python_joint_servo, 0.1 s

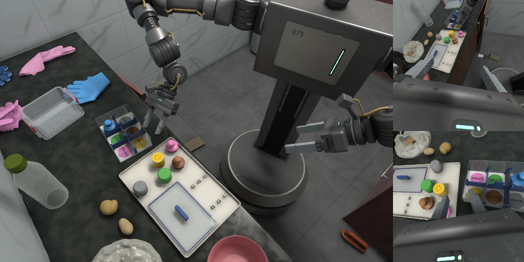R joints 101 71 -118 134 -44 -51 -43, 506 -391 107, 74 -4 -67, -5 -100 1, 46. L joints 83 42 -55 135 -64 1 -99, 434 61 283, 18 -78 -59, -92 7 -38, 110. Torso joints 690. Camera 896 26 848, -50 -30 -81, -51 86 0
right.servo_j([1.756, 1.240, -2.060, 2.347, -0.773, -0.882, -0.748])
right.gripper.move(0.046)
left.servo_j([1.448, 0.729, -0.966, 2.352, -1.110, 0.026, -1.723])
left.gripper.move(0.110)
torso.move(0.690)

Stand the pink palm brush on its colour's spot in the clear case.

right.servo_j([1.697, 1.278, -2.018, 2.359, -0.621, -0.783, -1.012])
left.servo_j([1.446, 0.731, -0.966, 2.350, -1.109, 0.026, -1.726])
